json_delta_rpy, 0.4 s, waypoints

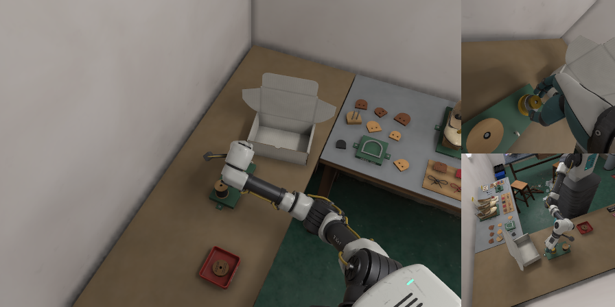R 463 -594 887, -1 0 -100, 30 -95 0, 38, tips 15 20 124, 24 73 126, 6 73 125, -10 40 64, -22 39 58. Base. Camera 204 145 2051, 21 -54 -82, -95 -30 -4

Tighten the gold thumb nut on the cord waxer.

{"arm": {"position": {"x": -0.7, "y": -0.2, "z": -0.1}, "rotation": {"roll": 0.0, "pitch": -0.5, "yaw": 50.2}, "thumb": {"thumb_x": 0.0, "thumb_y": -0.5, "thumb_z": 0.0}, "index": {"index_x": 0.0, "index_y": -0.1, "index_z": 0.0}, "middle": {"middle_x": 0.0, "middle_y": -0.3, "middle_z": 0.0}, "ring": {"ring_x": 0.0, "ring_y": 0.0, "ring_z": 2.3}, "little": {"little_x": 0.1, "little_y": 0.0, "little_z": 1.1}}}
